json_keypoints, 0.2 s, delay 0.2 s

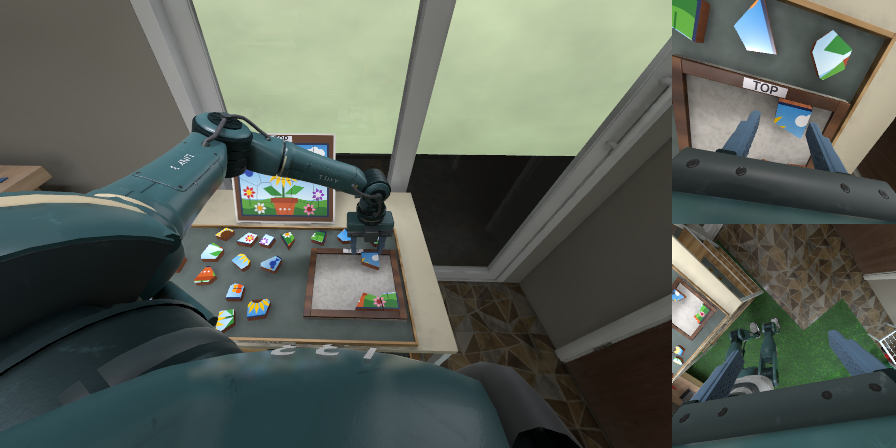R 362 -316 1281, 0 0 -100, 0 -100 0, 110. L 492 189 842, -3 -3 -100, 54 -84 1, 60. Base. Head 32 46. Camera 98 42 1370, 59 37 -72, 53 -85 0
{"right": {"points": [361.8, -316.4, 1400.9, 361.7, -251.3, 1280.9, 361.8, -381.3, 1280.8]}, "left": {"points": [495.3, 192.8, 962.2, 513.7, 155.2, 842.9, 470.4, 222.5, 841.8]}, "base": [0.0, 0.0, 0.000], "head": [0.557, 0.802]}

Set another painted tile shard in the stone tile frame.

{"right": {"points": [361.7, -316.2, 1401.0, 361.7, -251.1, 1281.1, 361.7, -381.1, 1281.0]}, "left": {"points": [436.7, 262.3, 963.8, 459.7, 228.7, 844.0, 407.1, 289.3, 843.7]}, "base": [-0.2, 0.2, 0.000], "head": [0.556, 0.801]}
